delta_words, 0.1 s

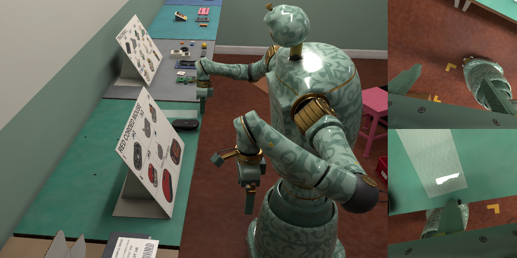R 33 889 1563, -3 99 -16, 15 17 97, 0. L 133 707 787, 0 100 0, -4 0 100, 110. Base. Camera 903, 0 53 85, 100 1 0

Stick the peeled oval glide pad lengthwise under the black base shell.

R right 2 down 4 away 12 tipaway 1 ccw 3 L away 1 tipaway 0 B500500500
